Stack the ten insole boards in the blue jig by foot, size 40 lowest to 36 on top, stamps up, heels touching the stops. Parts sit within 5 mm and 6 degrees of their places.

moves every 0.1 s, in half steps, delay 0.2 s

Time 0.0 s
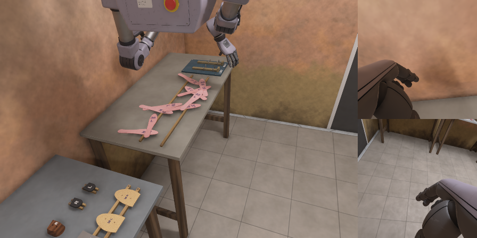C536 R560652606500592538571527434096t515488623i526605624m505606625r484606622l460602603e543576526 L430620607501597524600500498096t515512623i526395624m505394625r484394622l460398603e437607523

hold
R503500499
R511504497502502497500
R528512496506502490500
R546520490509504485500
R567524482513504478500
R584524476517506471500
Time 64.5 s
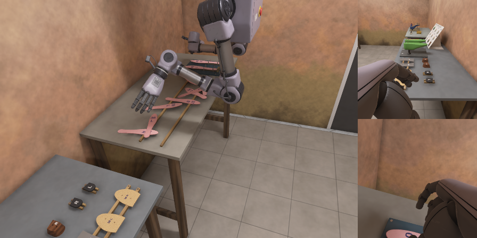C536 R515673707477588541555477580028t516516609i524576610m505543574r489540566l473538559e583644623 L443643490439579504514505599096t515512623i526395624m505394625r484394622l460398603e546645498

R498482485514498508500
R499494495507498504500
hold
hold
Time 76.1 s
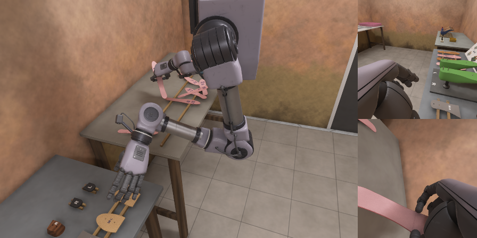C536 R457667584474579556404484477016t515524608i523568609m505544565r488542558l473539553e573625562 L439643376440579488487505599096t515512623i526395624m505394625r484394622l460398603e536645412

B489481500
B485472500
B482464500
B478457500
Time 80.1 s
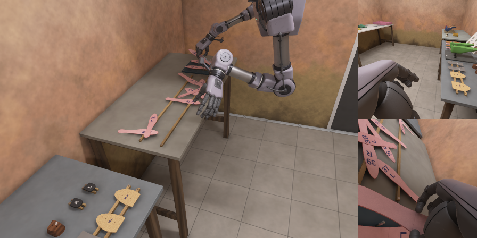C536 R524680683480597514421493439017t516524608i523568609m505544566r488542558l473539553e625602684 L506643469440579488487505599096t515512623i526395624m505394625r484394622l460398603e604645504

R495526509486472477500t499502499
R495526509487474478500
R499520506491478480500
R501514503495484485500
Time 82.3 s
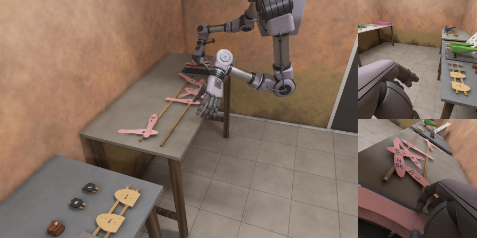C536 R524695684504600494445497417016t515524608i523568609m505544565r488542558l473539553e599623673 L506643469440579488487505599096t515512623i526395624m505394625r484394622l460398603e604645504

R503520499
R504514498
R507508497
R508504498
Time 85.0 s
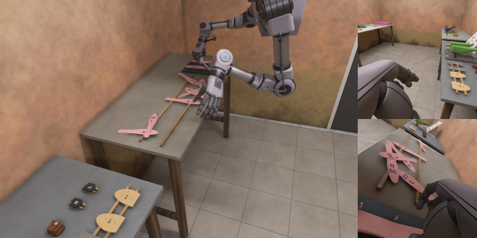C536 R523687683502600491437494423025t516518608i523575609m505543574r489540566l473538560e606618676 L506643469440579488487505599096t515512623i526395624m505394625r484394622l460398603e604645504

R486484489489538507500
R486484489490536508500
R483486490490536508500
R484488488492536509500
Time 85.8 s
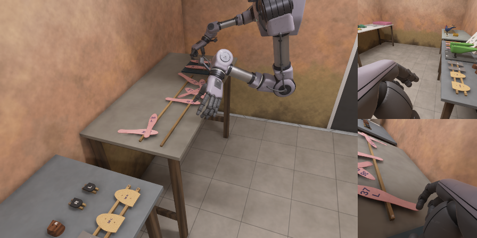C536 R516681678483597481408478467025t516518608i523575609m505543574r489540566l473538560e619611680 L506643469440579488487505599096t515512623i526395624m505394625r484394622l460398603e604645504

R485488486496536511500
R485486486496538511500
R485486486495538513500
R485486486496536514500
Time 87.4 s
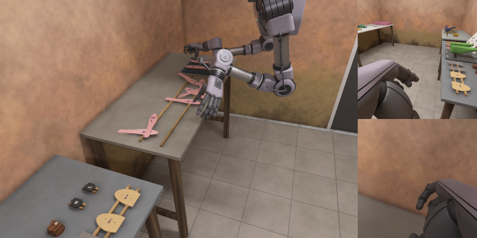C536 R501669668446581521441445559025t516518608i523575609m505543574r489540566l473538560e621643628 L506643469440579488487506599096t515512623i526395624m505394625r484394622l460398603e604645504

R494494494502514504500
hold
hold
hold
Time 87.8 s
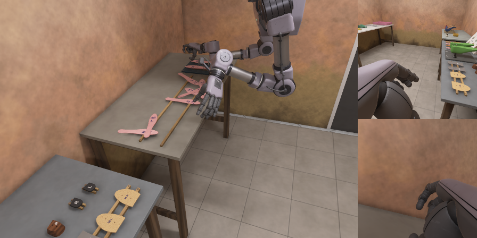C536 R500667666446579529450442565025t516518608i523575609m505543574r489540566l473538560e618645622 L506643469440579488487506599096t515512623i526395624m505394625r484394622l460398603e604645504

hold
B497503504
B489510514
B477520528
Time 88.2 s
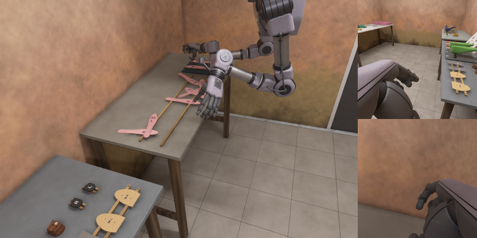C536 R500667666446579529450442565025t516518608i523575609m505543574r489540566l473538560e618645622 L506643469440579488487505599096t515512623i526395624m505394625r484394622l460398603e604645504

B466529541
R504504493500500500500 B458534549
B454537554
B455536553
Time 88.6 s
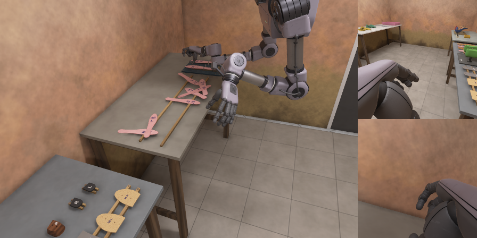C536 R499667642443579523444442559025t516518608i523575609m505543574r489540566l473538560e622645610 L527643447441579481477505597096t515512623i526395624m505394625r484394622l460398603e621645492

B460532547
B470524535
R496496507 B482515522
hold
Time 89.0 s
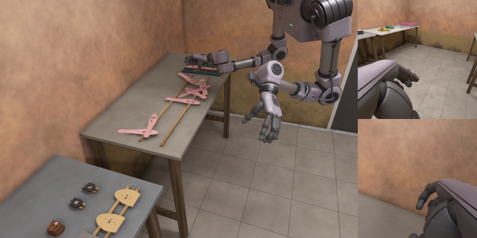C536 R504667611440579515436442551025t516518608i523575609m505543574r489540566l473538560e629645597 L558643422444579474464505593096t515512623i526395624m505394625r484394622l460398603e644645480

hold
hold
hold
hold
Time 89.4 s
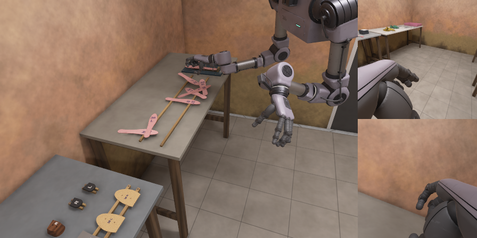C536 R504667610440579514436442550025t516518608i523575609m505543574r489540566l473538560e629645596 L561643421445579473462505593096t515512623i526395624m505394625r484394622l460398603e646645479

hold
R497504498500504496500i500499500
R494512494498510492500
R489520491495518485500
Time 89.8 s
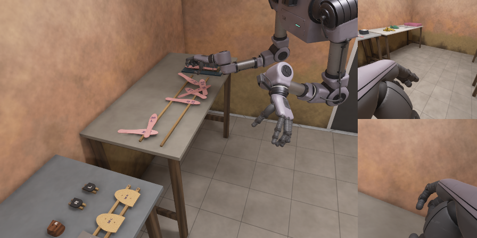C536 R504667609440579514435442550025t516518608i523575609m505543574r489540566l473538560e629645596 L561643420445579473462505592096t515512623i526395624m505394625r484394622l460398603e646645479

R487528490493524477500
R485530486492528474500
R483532485491528476500
R485532486488528477500
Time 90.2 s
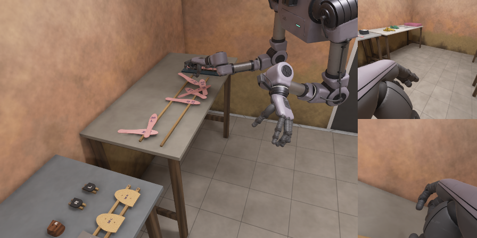C536 R502672608453586518437452561025t516518608i523574609m505543574r489540566l473538560e623647588 L561643420445579473462506592096t515512623i526395624m505394625r484394622l460398603e646645479

R484532488487528476500
R484530488487528476500
R483532490487528476500
R483532490486528477500
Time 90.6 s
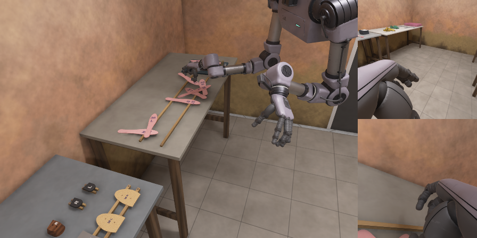C536 R499680605475595518445471578025t516518608i523574609m505543574r489540566l473538560e607646577 L561643420445579473462506592096t515512623i526395624m505394625r484394622l460398603e646645479

R485532491485528479500
R485532491482528480500
R485532491481528481500
R485532491481528481500
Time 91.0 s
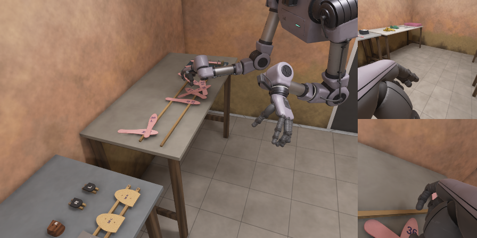C536 R497686603490599511457486589025t516518608i523574609m505543574r489540566l473538560e596644574 L561643420445579473462506592096t515512623i526395624m505394625r484394622l460398603e646645479

R486530492481526484500
R490524494484520488500
R493518496489514491500
hold
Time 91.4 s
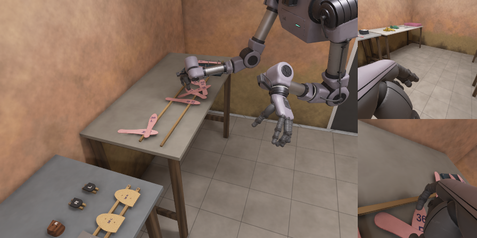C536 R494693600503600498475503597025t516518608i523574609m505543574r489540566l473538560e583640574 L561643420445579473462505592096t515512623i526395624m505394625r484394622l460398603e646645479

R500502500498502499500
hold
hold
hold
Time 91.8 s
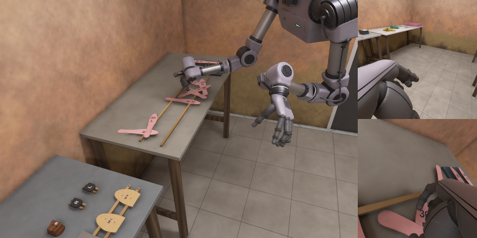C536 R494695600506600494479507598025t516518608i523574609m505543574r489540566l473538560e578638575 L561643420445579473462505592096t515512623i526395624m505394625r484394622l460398603e646645479

hold
R499500502
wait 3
R500510500
R500520500
R500534500
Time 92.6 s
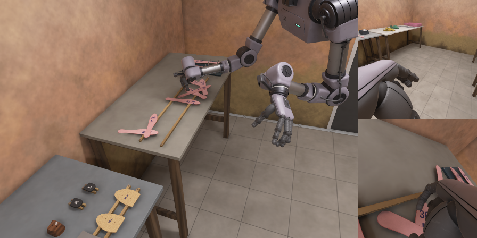C536 R494695600506600494479507597025t516518608i523574609m505543574r489540566l473538560e578638575 L561643420445579473462505592096t515512623i526395624m505394625r484394622l460398603e646645479

R501542498
R501540498
R500532500
R500522500
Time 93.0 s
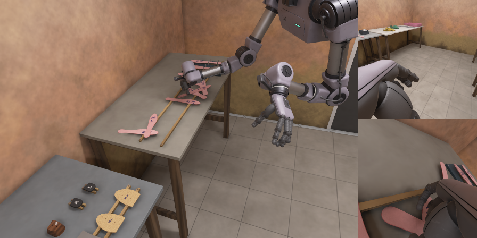C536 R494702600506600494479507597025t516518608i523574609m505543574r489540566l473538560e577638575 L561643420445579473462505592096t515512623i526395624m505394625r484394622l460398603e646645479

R502512501
hold
hold
hold
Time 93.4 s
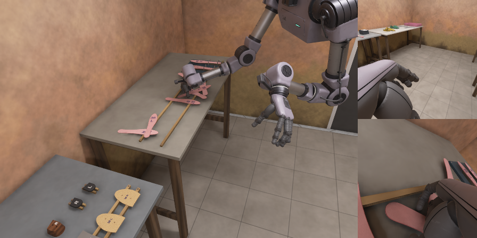C536 R494706600506600494479507597025t516518608i523574609m505543574r489540566l473538560e576637575 L561643420445579473462505592096t515512623i526395624m505394625r484394622l460398603e646645479

Rt500504500i500497500
Rt500506500i500495500
hold
Ri500495500
Ri500495500
Rt500501500i500498500
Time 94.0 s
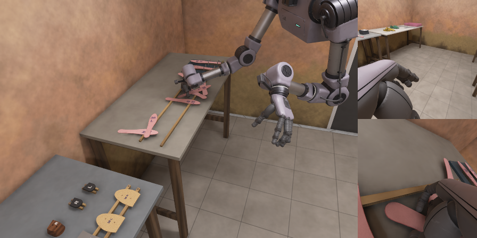C536 R494706600506600494479507597017t516524608i523569609m505543574r489540566l473538560e577637575 L561643420445579473462505592096t515512623i526395624m505394625r484394622l460398603e646645479

Rt500499500i500499499
Rt500503499i500497498m500500498r500500498l500500498
Rt501506498i500493497m500500497r500500497
Rm500500497l500500497
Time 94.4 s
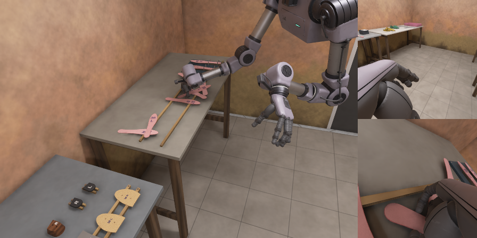C536 R494706600506600494479507597016t516524608i523567609m505543574r489540566l473538559e577637575 L561643420445579473462505592096t515512623i526395624m505394625r484394622l460398603e646645479

R500498500t501504499i500496499m500500497r500500497
R501496498t500503500i500498500m500500497r500500497l500500498
R501480498m500500497l500500498
R500458500r500501498l500501498
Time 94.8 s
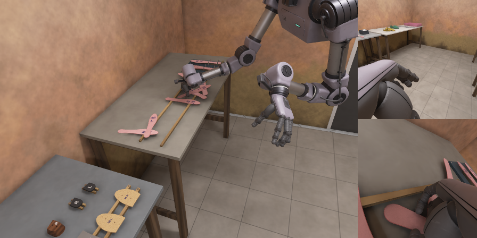C536 R494705600506600494479507597014t516525608i523565609m505544570r489540562l473538556e577638575 L561643420445579473462505592096t515512623i526395624m505394625r484394622l460398603e646645479

R501442503502498501500
R504436505505494503500
R508436507511488509500
R512442512516482516500
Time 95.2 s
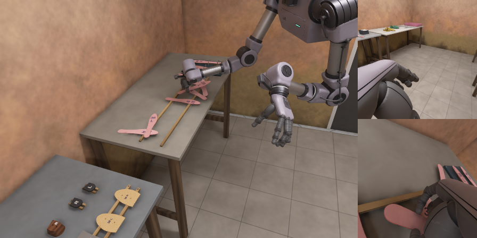C536 R494695600504600496477505597013t516526608i523565609m505543568r488541560l473539554e580639575 L561643420445579473462505592096t515512623i526395624m505394625r484394622l460398603e646645479

R516450516520478521500
R517452517522476522500
R516452516522474522500
R516452516519474523500
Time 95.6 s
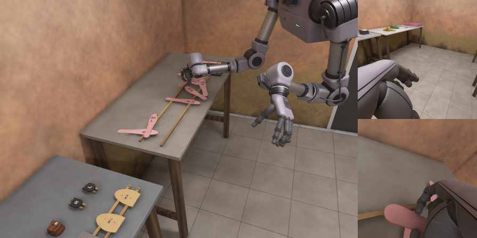C536 R497683604491599508463489592013t516526608i523565609m505543568r488541560l473539554e592644575 L561643420445579473462505592096t515512623i526395624m505394625r484394622l460398603e646645479

R516452519518474525500
R516452519517474526500
R516454519516474528500
R516454519513474529500
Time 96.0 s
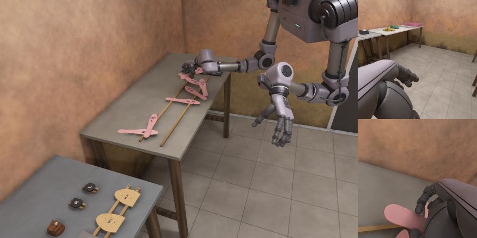C536 R499673608472594518450470581013t516526608i523565609m505543568r488541560l473539554e606647578 L561643420445579473462505592096t515512623i526395624m505394625r484394622l460398603e646645479

R518456520511476528500
R515456521511476528500
R515460518508478526500
R511470513505484519500
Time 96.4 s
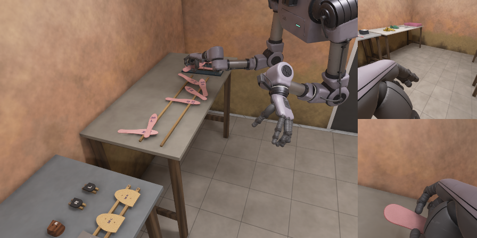C536 R502664611453586519445455570014t516526608i523565609m505543568r488541560l473539554e617647584 L561643420445579473462505592096t515512623i526395624m505394625r484394622l460398603e646645479

R505482508504490512500
hold
hold
hold
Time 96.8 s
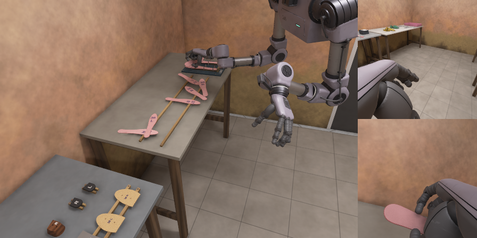C536 R503658614441579517444445562014t516526608i523565609m505543568r488541560l473539554e626646595 L561643420445579473462505592096t515512623i526395624m505394625r484394622l460398603e646645479

hold
B500499500
B496495503
B488489508
R503500502 B479480514
B471472520
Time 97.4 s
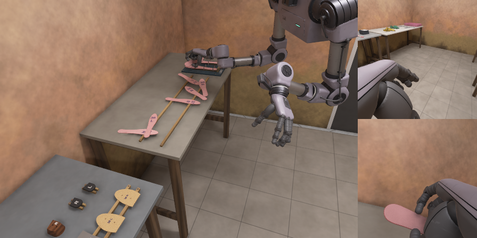C536 R503658614441579516444445562014t516526608i523565609m505543568r488541560l473539554e627646597 L562643421445579472462506592096t515512623i526395624m505394625r484394622l460398603e649645481

B464464525
B458459529
B454455532
B451452534
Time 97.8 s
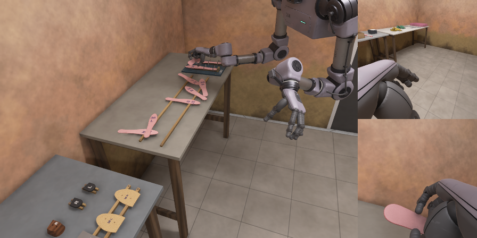C536 R509658620440579513440445559014t516526608i523565609m505543568r488541560l473539554e634646611 L580643431447579469456505590096t515512623i526395624m505394625r484394622l460398603e664645498

B451451535
B452452534
R498500499497498501500 B455455532
B459460528
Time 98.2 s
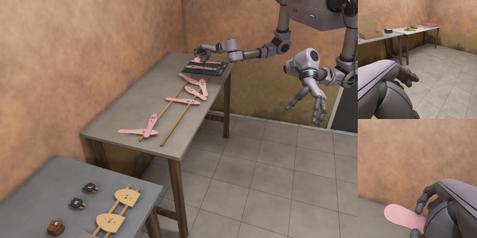C536 R519658630439579507435445552014t516526608i523565609m505543568r488541560l473539554e644646634 L607643448450579464448505585096t515512623i526395624m505394625r484394622l460398603e684645524

B464465525
B472472520
B480480514
B488489508
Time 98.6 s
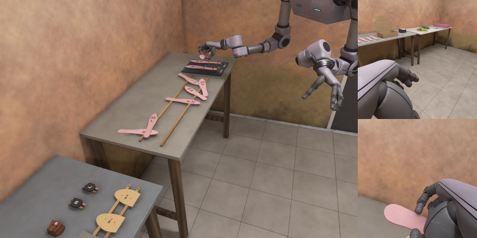C536 R526659639439579501431445547014t516526608i523565609m505543568r488541560l473539554e649646652 L629643465453579460441505581096t515512623i526395624m505394625r484394622l460398603e698645545

hold
hold
hold
hold
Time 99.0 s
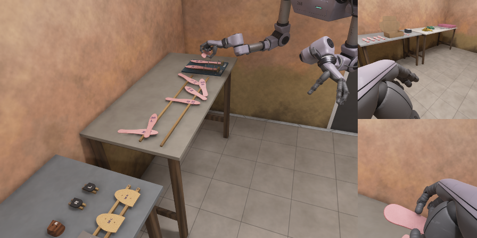C536 R527658641439579500430445545014t516526608i523565609m505543568r488541560l473539554e650646655 L634643470454579459439505579096t515512623i526395624m505394625r484394622l460398603e701645549

hold
hold
hold
R500504507499494497500
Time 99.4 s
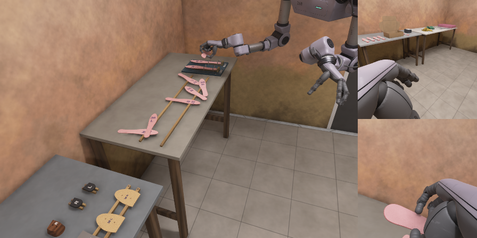C536 R527658641439579500430445546014t516526608i523565609m505543568r488541560l473539554e650646655 L633643469454579459439505579096t515512623i526395624m505394625r484394622l460398603e700645548

R503510514500486493500
R506516525502476489500
R508520530501468487500
R507524535502464485500
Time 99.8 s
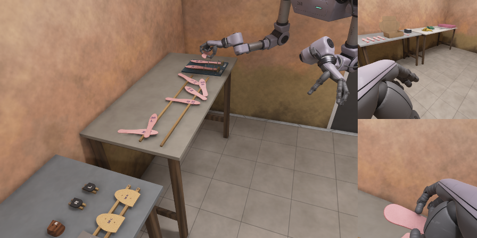C536 R527660642441581495425448541014t516526608i523565609m505543568r488541560l473539554e651645659 L633643469454579459439505579096t515512623i526395624m505394625r484394622l460398603e700645549

R506524536502464485500
R506526536503462483500
R506526536505462484500
R505524534505464484500
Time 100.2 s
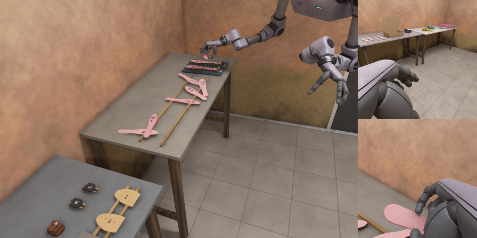C536 R530666650455587482411457516014t516526608i523565609m505543568r488541560l473539554e649635685 L633643469454579459440505579096t515512623i526395624m505394625r484394622l460398603e700645549

R505524534507464485500
R505524534508462486500
R507526535508464486500
R507526532508464486500
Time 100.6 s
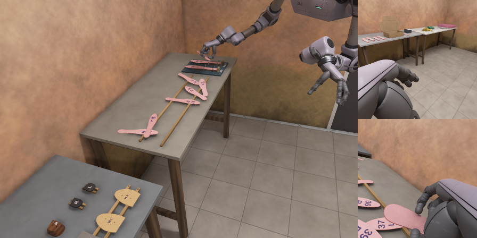C536 R531671657470592476406467489014t516526608i523565609m505543568r488541560l473539554e643622702 L633643469454579459440505579096t515512623i526395624m505394625r484394622l460398603e700645549

R507528532511462486500
R507526532511462486500
R507526532512462488500
R507526532513464489500
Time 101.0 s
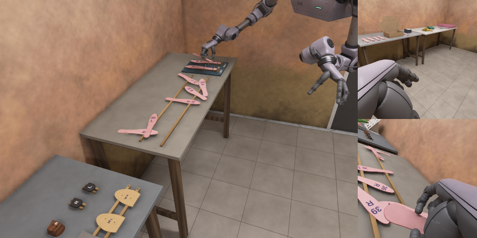C536 R533677663485596477410477463014t516526608i523565609m505543568r488541560l473539554e634610711 L633643469454579459439505579096t515512623i526395624m505394625r484394622l460398603e700645549

R508526530513464489500
R509524528513462489500
R509524528514462492500
R509524528514462492500
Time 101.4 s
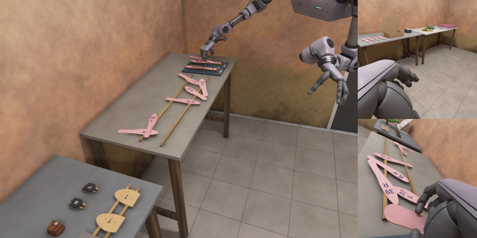C536 R535682670496598483420487441014t516526608i523565609m505543568r488541560l473539554e628605713 L633643469454579459439505579096t515512623i526395624m505394625r484394622l460398603e700645549

R510526527513464494500
R507524523512470496500
R506522517511478497500
R503524511505488499500
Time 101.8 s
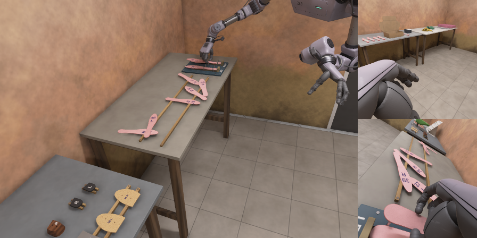C536 R537687676504600492438496422014t516526608i523565609m505543568r488541560l473539554e622607710 L633643469454579459439505579096t515512623i526395624m505394625r484394622l460398603e700645549

R501526503503496499500
R500528500
R500530500
R500530500
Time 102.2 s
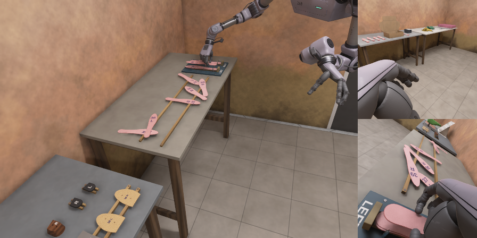C536 R538692678505600496444500417014t516526608i523565609m505543568r488541560l473539554e621612706 L633643469454579459439505579096t515512623i526395624m505394625r484394622l460398603e700645549

R501526498
R504520498
R505512499
R505506499
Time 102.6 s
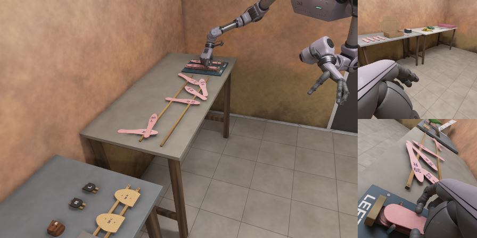C536 R538699677505600497444500417014t516526608i523565609m505543568r488541560l473539554e621618701 L633643469454579459439506579096t515512623i526395624m505394625r484394622l460398603e700645549

R507502497
hold
hold
hold
